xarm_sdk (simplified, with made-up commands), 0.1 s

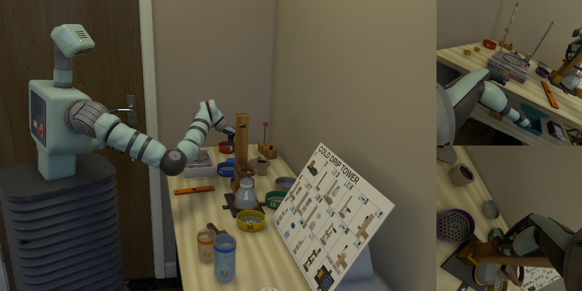R 564 -399 975, -8 -34 -94, 90 -44 8, 7, tips 11 26 104, 15 53 106, 6 38 53. L 334 -22 876, 8 -92 -39, -99 -13 11, 81, tips 13 10 103, 18 -89 104, 3 -90 105. Base. Camera -366 -1604 1570, 53 77 -35, 82 -57 0
right.set_servo_cartesian([563.8, -399.3, 975.0, 175.1, 19.6, 62.3])
right.set_gripper_position(75)
right.move_thumb(11.4, 25.6, 104.1)
right.move_index(14.6, 53.1, 105.5)
right.move_middle(5.6, 37.6, 52.8)
left.set_servo_cartesian([334.2, -21.8, 876.3, 164.5, -66.3, -68.2])
left.set_gripper_position(850)
left.move_thumb(12.7, 10.3, 103.3)
left.move_index(17.8, -89.0, 104.3)
left.move_middle(3.4, -89.5, 105.2)
base.move(0.0, 0.0, 0.0)

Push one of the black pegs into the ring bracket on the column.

right.set_servo_cartesian([563.8, -399.5, 980.0, 175.1, 19.6, 62.3])
right.set_gripper_position(146)
right.move_thumb(11.4, 19.6, 104.1)
right.move_index(14.6, 59.1, 105.5)
right.move_middle(5.4, 37.8, 53.4)
left.set_servo_cartesian([334.0, -21.8, 876.3, 164.5, -66.3, -68.2])
base.move(0.1, 0.0, 0.0)
